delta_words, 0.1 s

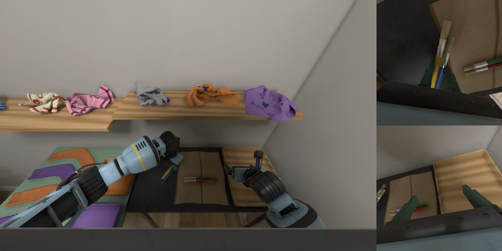R 235 534 304, 0 71 71, 100 1 -1, 110. L -84 628 362, -1 100 0, 84 1 -54, 27. Base. Head 0 42. Camera 680, 0 67 74, 100 0 0

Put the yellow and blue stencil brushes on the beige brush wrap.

R right 0 L right 16 up 1 near 9 cw 8 close 3 B500500500
